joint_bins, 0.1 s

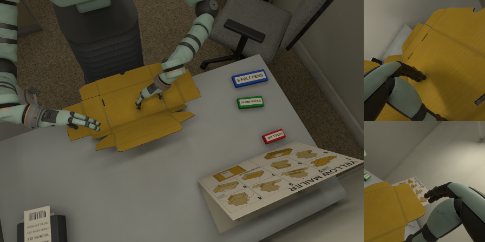R joints 46 32 0 90 104 -79 -12, 593 -156 1048, 28 52 -81, 45 67 59, 81, tips 13 -10 103, 18 89 104, 3 89 105. L joints 50 41 -52 94 96 -67 -24, 472 71 814, 9 -2 -100, -4 100 -2, 80, tips 13 7 103, 18 -82 106, 4 -89 105. Torso joints 244. Base. Camera 928 -45 1760, -32 20 -93, 39 92 6

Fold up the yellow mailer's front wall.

114 128 133 145 129 130 127 255 128 128 128 128 128 128 128 128 128 128 128 128 128 128 128 128 204 128 128 128 128 128 128 128 128 128 128 128 128 128
